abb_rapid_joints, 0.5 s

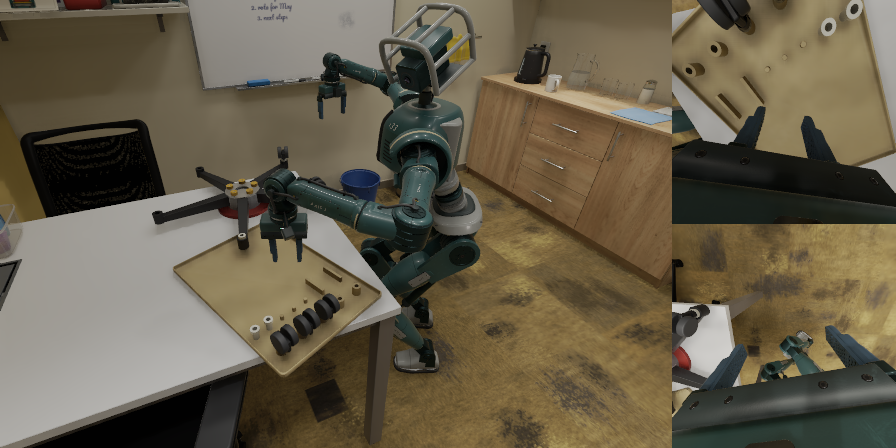R joints 112 79 -87 109 -78 112 -104, 368 -401 232, 1 0 -100, -70 -72 -1, 110. L joints 79 86 -71 105 92 -98 116, 382 457 129, 1 -1 -100, 99 12 1, 51. Torso joints 239. Base. Camera 168 1187 733, 10 -82 -56, -99 -11 -1
T_ROB_R: MoveAbsJ [111.9,79.4,-86.8,108.7,-77.9,111.5,-104.2], vmax, fine, tool0;
T_ROB_R: g_MoveTo 110.0;
T_ROB_L: MoveAbsJ [79.1,85.7,-70.7,104.6,91.8,-97.6,116.0], vmax, fine, tool0;
T_ROB_L: g_MoveTo 51.1;
Set_torso [239.3];
Set_base [0.0,0.0,0.0];

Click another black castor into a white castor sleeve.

T_ROB_R: MoveAbsJ [111.9,79.3,-86.8,108.7,-78.0,111.6,-104.1], vmax, fine, tool0;
T_ROB_L: MoveAbsJ [81.5,105.5,-76.4,107.0,94.3,-94.4,141.1], vmax, fine, tool0;
Set_base [0.1,-0.1,0.0];
